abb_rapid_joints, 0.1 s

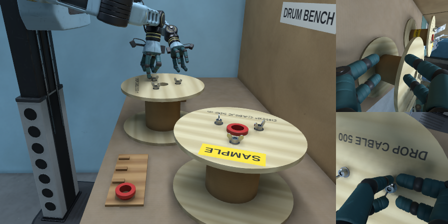R joints 75 13 -95 92 -103 100 147, 396 -41 1008, -8 -30 -95, -40 88 -24, 1, tips 1 -5 134, 19 13 105, -19 12 106, -19 -12 106. L joints 64 60 -95 92 -36 28 -92, 521 152 1004, 32 -78 -54, 10 -54 84, 38, tips 19 27 131, 19 -27 131, -19 -27 131, -19 27 131. Torso joints 851. Base. Camera 571 -1083 1299, -9 91 -40, 100 10 0
T_ROB_R: MoveAbsJ [75.2,12.6,-95.1,91.5,-103.3,100.0,147.4], vmax, fine, tool0;
T_ROB_R: g_MoveTo 1.1;
T_ROB_R: Set_thumb [1.1,-4.5,133.7];
T_ROB_R: Set_index [18.6,12.7,105.2];
T_ROB_R: Set_middle [-18.6,12.5,105.8];
T_ROB_R: Set_ring [-18.6,-12.3,105.8];
T_ROB_L: MoveAbsJ [64.0,60.0,-94.7,92.0,-35.9,28.1,-91.8], vmax, fine, tool0;
T_ROB_L: g_MoveTo 37.6;
T_ROB_L: Set_thumb [18.7,26.8,130.7];
T_ROB_L: Set_index [18.6,-27.1,130.9];
T_ROB_L: Set_middle [-18.6,-26.8,131.2];
T_ROB_L: Set_ring [-18.6,27.0,130.8];
Set_torso [851.1];
Set_base [0.0,0.0,0.0];

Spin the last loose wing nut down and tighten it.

T_ROB_R: MoveAbsJ [76.6,14.8,-92.9,94.9,-102.1,100.1,147.8], vmax, fine, tool0;
T_ROB_R: g_MoveTo 0.0;
T_ROB_R: Set_thumb [0.3,-3.2,133.1];
T_ROB_R: Set_index [18.6,13.3,105.8];
T_ROB_R: Set_middle [-18.6,12.8,106.2];
T_ROB_R: Set_ring [-18.6,-12.8,106.3];
T_ROB_L: MoveAbsJ [64.1,60.0,-94.7,92.1,-35.9,28.1,-91.7], vmax, fine, tool0;
T_ROB_L: g_MoveTo 38.3;
T_ROB_L: Set_thumb [18.7,27.5,130.7];
T_ROB_L: Set_index [18.6,-28.2,130.7];
T_ROB_L: Set_middle [-18.6,-27.6,130.4];
T_ROB_L: Set_ring [-18.6,26.9,130.9];
Set_base [0.0,0.1,0.0];
